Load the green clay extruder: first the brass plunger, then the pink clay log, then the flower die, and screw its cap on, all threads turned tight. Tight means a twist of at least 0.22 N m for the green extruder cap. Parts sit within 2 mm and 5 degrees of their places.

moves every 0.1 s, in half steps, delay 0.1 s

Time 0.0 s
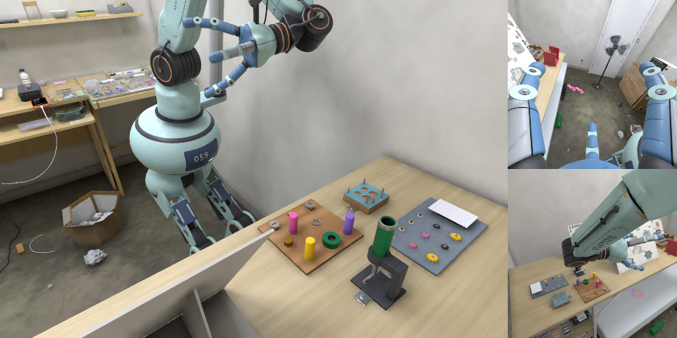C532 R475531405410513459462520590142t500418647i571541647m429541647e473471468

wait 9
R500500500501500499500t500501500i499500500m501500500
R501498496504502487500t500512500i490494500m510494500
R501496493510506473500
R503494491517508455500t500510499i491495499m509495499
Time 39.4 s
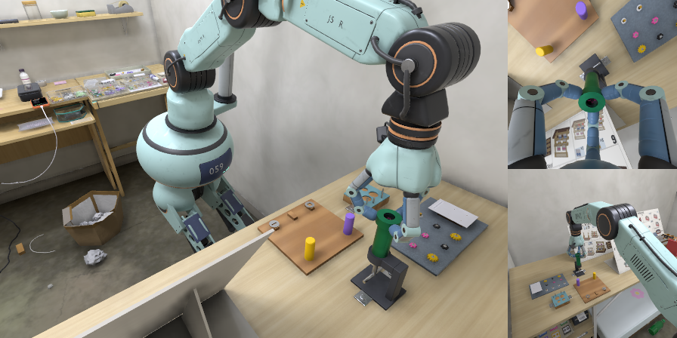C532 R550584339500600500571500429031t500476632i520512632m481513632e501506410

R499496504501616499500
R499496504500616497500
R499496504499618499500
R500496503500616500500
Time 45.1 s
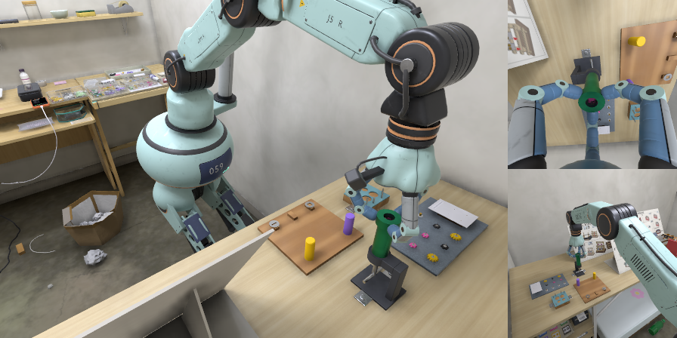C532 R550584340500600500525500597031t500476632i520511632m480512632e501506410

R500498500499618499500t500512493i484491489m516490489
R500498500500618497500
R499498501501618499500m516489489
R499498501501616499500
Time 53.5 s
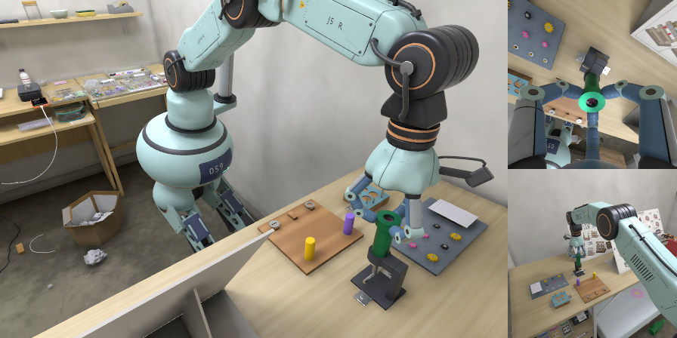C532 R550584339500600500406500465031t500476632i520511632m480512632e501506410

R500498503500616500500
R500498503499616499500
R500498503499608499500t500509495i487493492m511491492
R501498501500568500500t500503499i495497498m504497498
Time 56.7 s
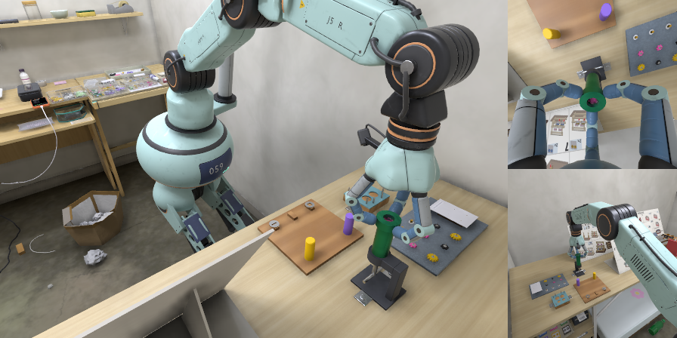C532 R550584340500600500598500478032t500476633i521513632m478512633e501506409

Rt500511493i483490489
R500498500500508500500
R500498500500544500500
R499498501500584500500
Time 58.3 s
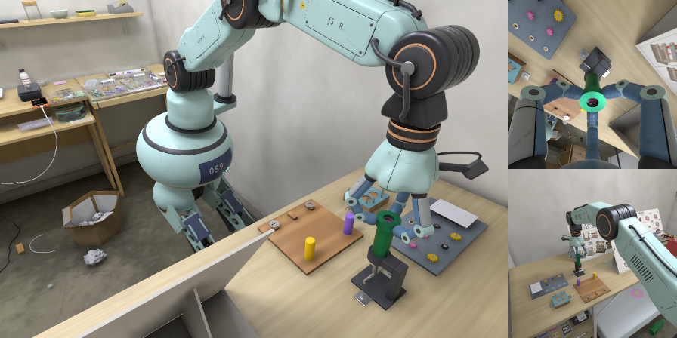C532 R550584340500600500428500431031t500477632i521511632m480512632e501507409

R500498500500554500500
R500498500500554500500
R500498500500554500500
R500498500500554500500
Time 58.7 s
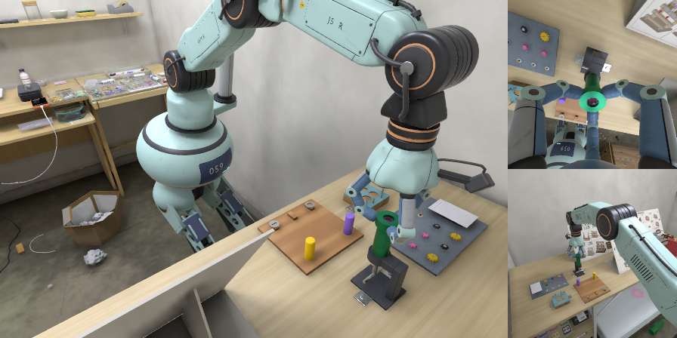C532 R550584340500600500405500470031t500477632i522511632m481512632e501507410

R500498500500556500500
R500498500500554500500i481493488m515489489
R500498500500556500500
R500498500499556499500
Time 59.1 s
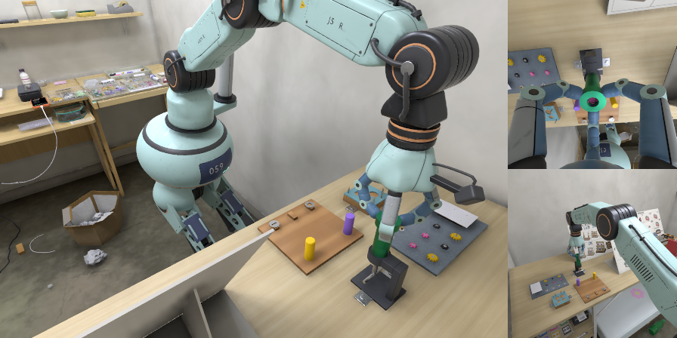C532 R550584340500600500400500506031t500477632i522509632m481513632e501507409

R499498501499554499500i479495488m513487490
R497500500500552500500
R500500500500542500500i479497488m511483489
R500500500500528500500
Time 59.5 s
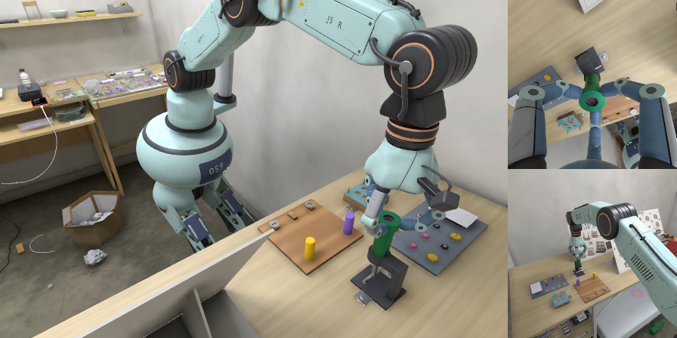C532 R550584340500600500412500547031t500476632i522507632m483516632e501506410

R500500500500522500500
R500500500500500500500i478499488m510481489
hold
Rt500512493i478500489m510480489
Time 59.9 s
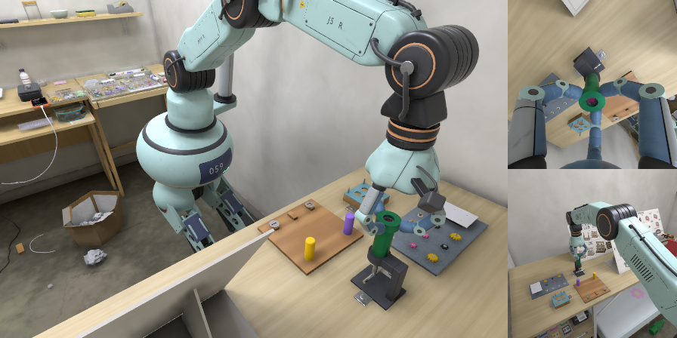C532 R550584340500600500415500552031t500476632i522508632m482516632e501507409

hold
Ri479500489m510479489
Ri480499489m510481489
Rt500506497i491498496m507492496
Rt500499500i500499500m501500500
Rt500497500i502501500m498501500
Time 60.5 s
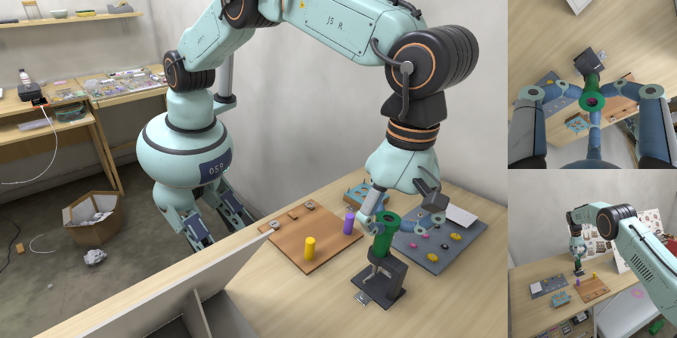C532 R550584340500600500415500552032t500475632i522508632m483516632e501507409

Rt500496500i503503500m495502500
Rt500493501i505506500m492502500
Rt500496500i505507500m493500500
Ri502505500m495499500
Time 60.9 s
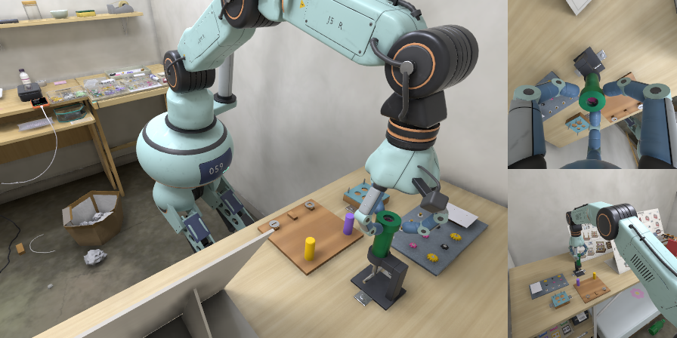C532 R550584340500600500415500553043t500470633i526512632m477518632e501506410

Rm498498500
R499488501m499499500
R497466503
R494446509493496496500
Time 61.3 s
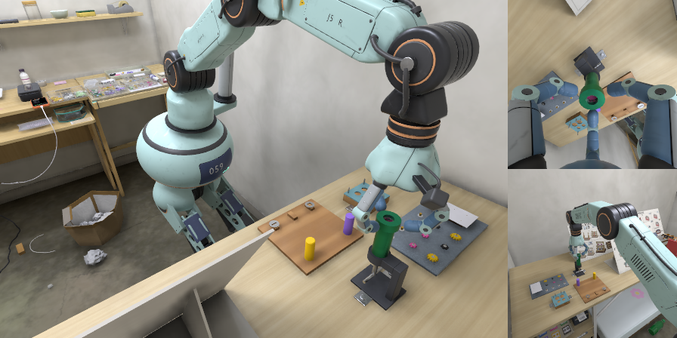C532 R550581340500600500415500553046t500469632i527516633m474516632e500505410

R487432516486490489500
R479430527474480483500
R475434534462472476500
R476446536462476479500
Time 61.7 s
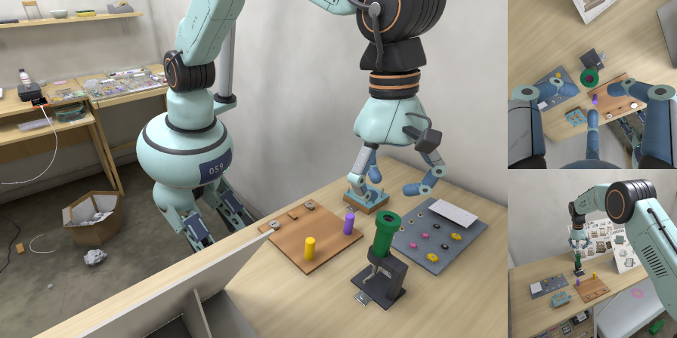C532 R547567344514597481410520539046t500469632i527516633m474516632e490483425

R476458533472484486500m500499500
R485476519486490494500
R494490506496496499500
hold
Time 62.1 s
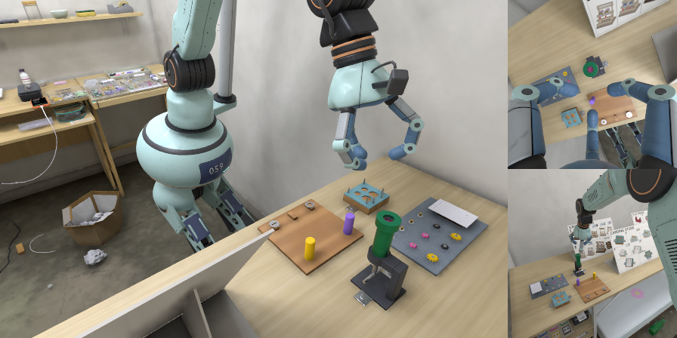C532 R543561349522593469409531527046t500469632i527516633m473515632e483474436

hold
hold
hold
hold
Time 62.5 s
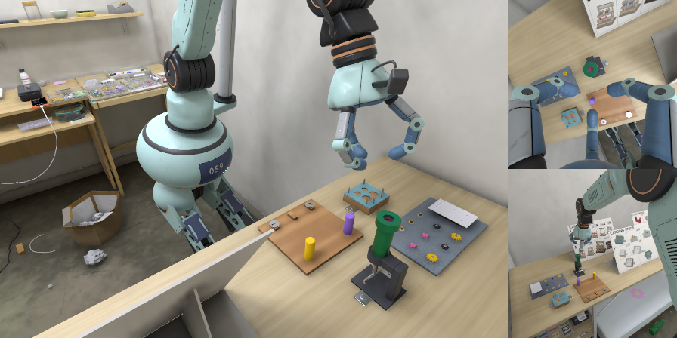C532 R543561349522593470409531528046t500469632i527516633m473515632e483474436

hold
hold
hold
hold
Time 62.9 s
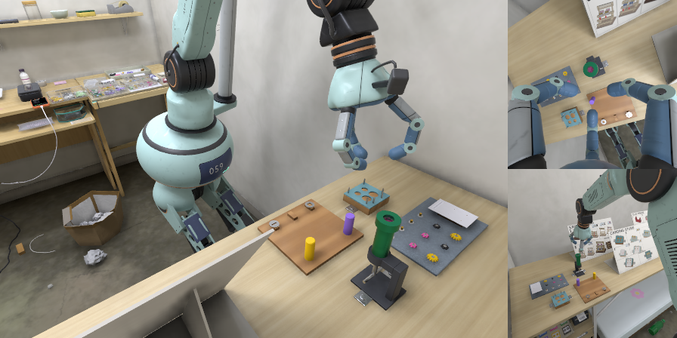C532 R543561349522593470409530528046t500469632i527516633m473515632e484474435

done
